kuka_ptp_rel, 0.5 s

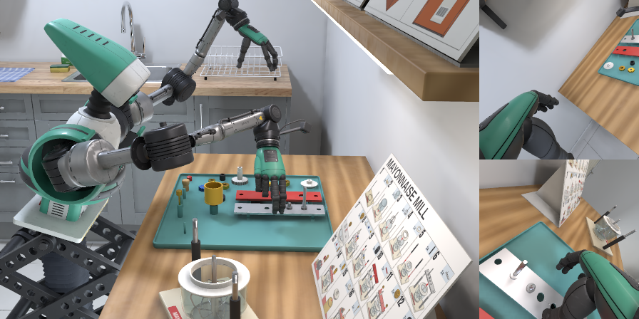R joints 128 23 -103 81 82 -115 133, 599 -157 53, 1 0 -100, 13 -99 0, 71, tips 15 4 124, 23 90 125, 7 90 125, -10 40 66, -21 39 59. L joints 118 58 -40 76 82 -112 -3, 530 395 293, 0 1 -100, -94 34 1, 96, tips 15 12 123, 21 -106 124, 4 -106 125, -13 -107 122, -28 -104 102. Torso joints 119. Base. Camera 575 -1439 640, -5 94 -35, 100 5 0

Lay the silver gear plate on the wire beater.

R: PTP_REL {A1 -0.44, A2 -5.93, A3 -2.85, A4 -8.41, A5 3.27, A6 0.27, A7 2.17}
R: GRIP(70.9)
L: PTP_REL {A1 -0.80, A2 0.30, A3 -0.04, A4 0.25, A5 0.16, A6 0.50, A7 -0.06}
SET_torso({t1 2.3})
